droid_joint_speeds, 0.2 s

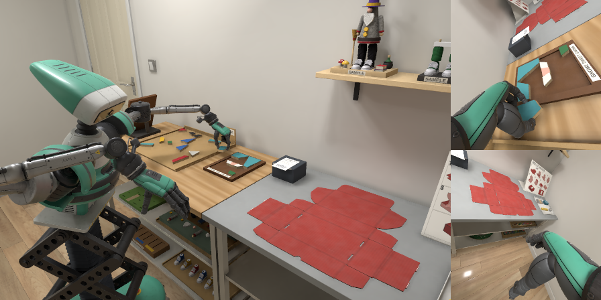R joints 47 116 -11 138 99 -61 44, 404 -290 226, 0 0 -100, 100 0 0, 96, tips 15 -12 123, 21 106 124, 4 106 125, -13 107 122, -28 104 102. L joints 68 88 -59 78 112 -57 -39, 512 553 63, -2 1 -100, -93 36 2, 21, tips 15 -22 124, 15 -72 125, 7 -45 63, -10 -43 56, -22 -42 51. Torso joints 175. Base. Camera 624 -1036 725, -6 92 -39, 100 5 -3

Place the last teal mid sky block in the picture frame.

[0.00, 0.00, -0.01, 0.00, 0.00, 0.00, 0.00, 0.00, 0.000, 0.000, 0.000, 0.000, 0.000, 0.000, 0.000, 0.000, 0.000, 0.000, 0.000, 0.000, 0.000, 0.000, 0.000, 0.19, -0.66, 0.19, -0.67, 0.05, -0.79, -1.14, 0.94, 0.000, 0.000, 0.000, 0.000, 0.000, 0.000, 0.000, 0.000, 0.000, 0.000, 0.000, 0.000, 0.000, 0.000, 0.000, 0.000, 0.000, 0.000, 0.00]
